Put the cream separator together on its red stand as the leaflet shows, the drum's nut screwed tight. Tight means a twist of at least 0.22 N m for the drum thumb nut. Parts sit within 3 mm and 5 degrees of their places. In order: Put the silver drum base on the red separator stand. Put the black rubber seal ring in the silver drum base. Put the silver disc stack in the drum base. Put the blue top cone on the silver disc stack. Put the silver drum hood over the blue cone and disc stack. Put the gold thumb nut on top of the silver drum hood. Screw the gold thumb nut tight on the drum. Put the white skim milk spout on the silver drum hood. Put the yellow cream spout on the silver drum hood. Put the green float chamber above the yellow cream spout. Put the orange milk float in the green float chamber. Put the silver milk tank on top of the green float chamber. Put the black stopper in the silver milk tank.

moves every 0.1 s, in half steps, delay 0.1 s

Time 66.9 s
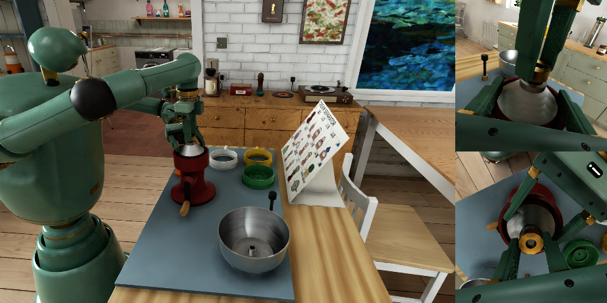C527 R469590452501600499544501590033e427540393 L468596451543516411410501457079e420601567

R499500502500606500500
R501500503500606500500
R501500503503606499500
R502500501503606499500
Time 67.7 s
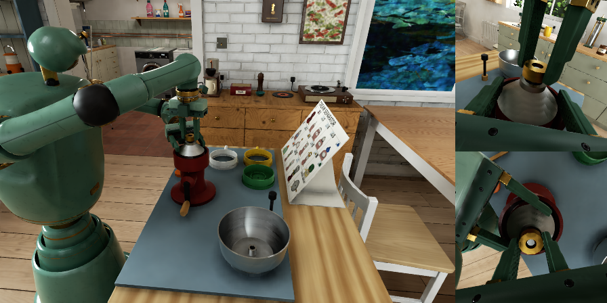C527 R469590451501600499589499454033e428543393 L468596451543516411410501457079e420601567

R503500502501606498500
R503500502501606498500
R503500502501606498500e505518499
R504500500501606498500
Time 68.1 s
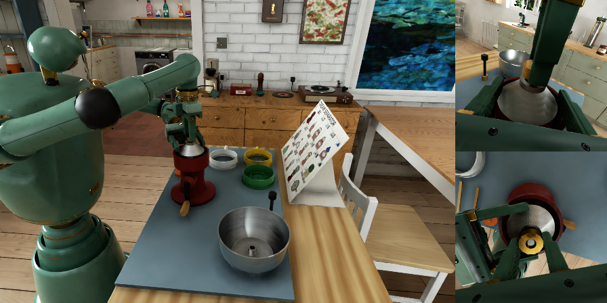C527 R469590452501600499529498404033e429546393 L468596451543516411410501457079e420601567

R504500500501606498500
R503500499501606498500
R503500499501606498500
R503500499501608498500
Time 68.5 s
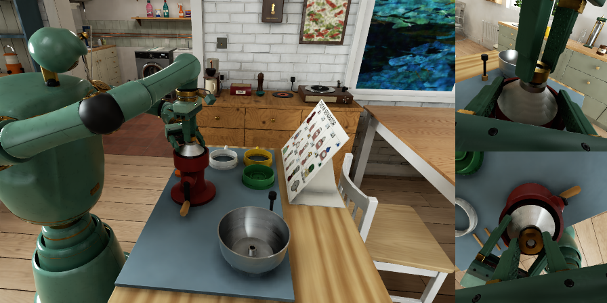C527 R469590452501600499452499412033e430549393 L468596451543516411410501457079e420601567

R503500499501606498500
R503500499501606498500
R503500499501606498500e506520501
R503500499501606498500
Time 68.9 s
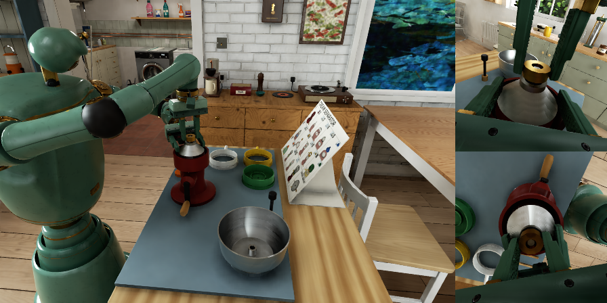C527 R469590452501600499404500474033e431552393 L468596451543516411410501457079e420601567

R503500499501606498500
R503500499501606498500
R503500499501606498500
R501500498501598498500
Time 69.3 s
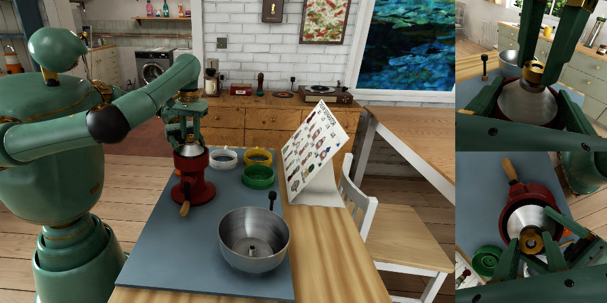C527 R469590452500600499414501550033e432555394 L468596451543516411410501457079e420601567

R501500498500562500500
R501498498500522500500
hold
hold
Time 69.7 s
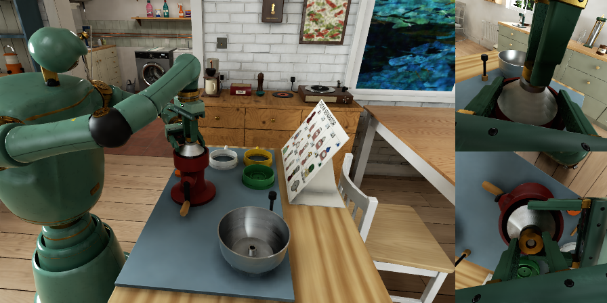C527 R469590452500600499439501579033e432557394 L468596451543516411410501457079e420601567

R501498498498484499514e501504503
R501498498498464499509
R499500502500432500500
R499502502500406500500
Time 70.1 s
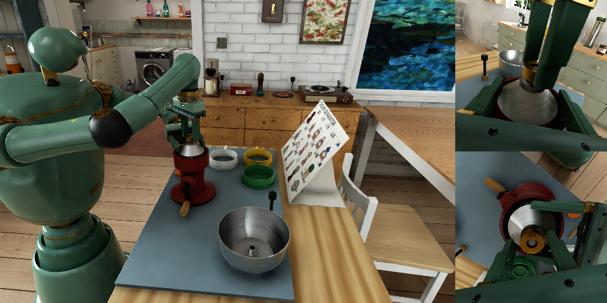C527 R469590452501600499425501566042e432556394 L468596451543516411410501457079e420601567

R500500500500396500500
R500498500500394500500
R500498500500394500500
R500500500500394500500
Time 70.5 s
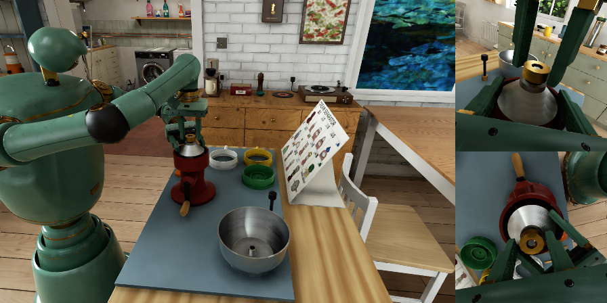C527 R469590452501600499400501494042e431552393 L468596451543516411410501457079e420601567

R502500501500394500500
R500500500502394501500
R500500500502394501500
R500500500500392500500
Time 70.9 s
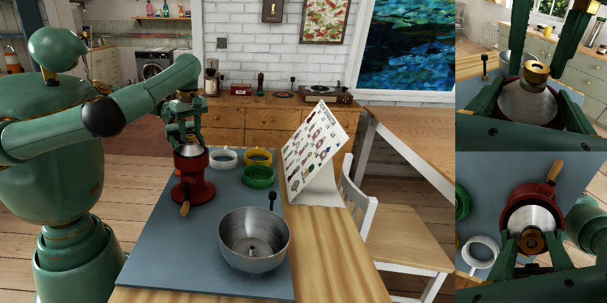C527 R469590452500600500435500424042e430548393 L468596451543516411410501457079e420601567

R500500500500392500500
R500498500501394498500e500496500
R500500500502394501500
R500500500500394500500
